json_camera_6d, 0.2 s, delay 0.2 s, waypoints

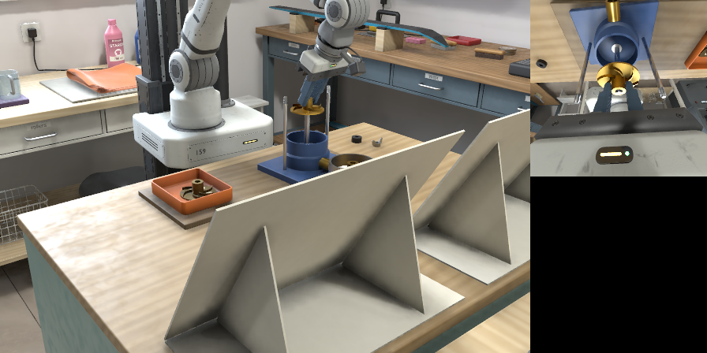R 97 -174 1297, -29 70 66, -75 26 -61, 23. Camera 532, 0 -92 -39
{"arm": {"position": [0.097, -0.174, 1.297], "rotation": [0.596, 0.669, -0.444, -0.749, 0.264, -0.608], "gripper": 0.023}}

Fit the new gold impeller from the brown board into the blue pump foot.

{"arm": {"position": [0.097, -0.109, 1.324], "rotation": [0.599, 0.662, -0.451, -0.750, 0.266, -0.605], "gripper": 0.011}}
